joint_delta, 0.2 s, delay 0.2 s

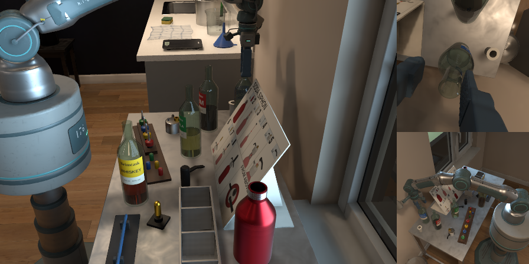R joints -25 64 48 -1 68 26, 707 314 240, 0 -2 -100, 1 100 -2, 55. Torso joints 306. Base. Camera 581 -978 707, -4 87 -50, 100 3 -1

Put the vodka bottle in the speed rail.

R502506501500492501500 B500500500
